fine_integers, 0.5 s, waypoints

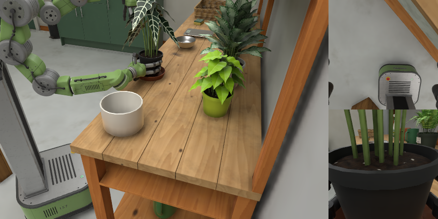R 604 -178 79, 85 53 -4, 53 -85 0, 113, tips 18 -65 147, 18 64 147, -18 59 147, -18 -59 147. L 653 190 193, 0 0 -100, 0 -100 0, 126, tips 18 74 147, 18 -74 147, -18 -74 147, -18 74 147. Camera 118 -1273 610, 38 73 -57, 89 -46 2
60418,-17839,7874,-19441,-5582,-18740,11311,1799,-6462,14737,1842,6449,14737,-1842,5859,14708,-1842,-5886,14691,65279,19012,19341,31414,11,-20,12610,1842,7401,14657,1842,-7405,14655,-1842,-7405,14655,-1842,7408,14653

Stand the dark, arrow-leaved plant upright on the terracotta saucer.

60338,-17845,6143,-19534,-5589,-18667,9907,1826,-3513,14902,1842,1935,14758,-1842,1430,14347,-1842,-1437,14369,65217,19037,19386,31410,11,4,12610,1842,7400,14657,1842,-7408,14653,-1842,-7408,14653,-1842,7408,14653
